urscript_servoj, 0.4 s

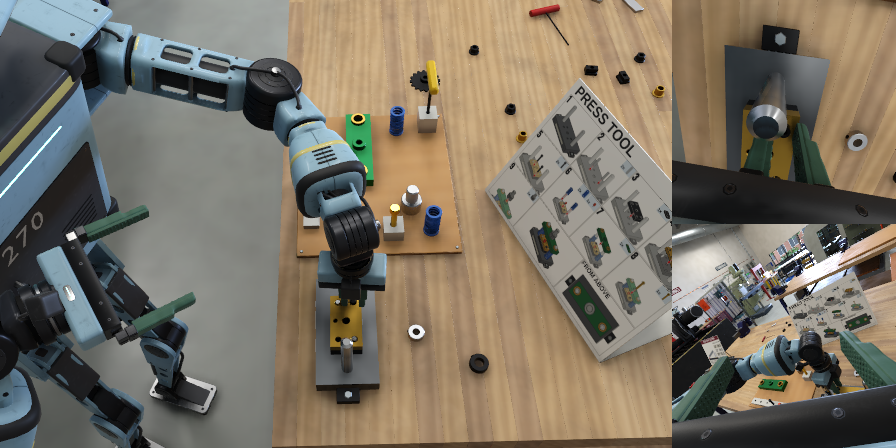R joints 62 31 -16 137 -114 68 37, 410 -86 454, 56 83 -9, 77 -55 -33, 110. L joints 87 21 -83 69 77 -86 -25, 561 142 65, 1 0 -100, 95 30 1, 20. Torso joints 502. Base. Camera 771 -382 1102, -24 52 -82, 93 38 -3
servoj([1.0734, 0.5376, -0.2708, 2.3843, -1.9940, 1.1927, 0.6388]) # right
rq_move(0) # right
servoj([1.5217, 0.3747, -1.4562, 1.2071, 1.3357, -1.5060, -0.4381]) # left
rq_move(209) # left
set_torso([0.502])
set_base([0.000, 0.000, 0.0000])

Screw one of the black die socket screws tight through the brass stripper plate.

servoj([1.0775, 0.5375, -0.2693, 2.3853, -1.9928, 1.1945, 0.6406]) # right
servoj([1.4980, 0.3710, -1.4079, 1.2107, 1.2989, -1.5358, 0.4465]) # left
set_base([0.000, 0.000, -0.0001])
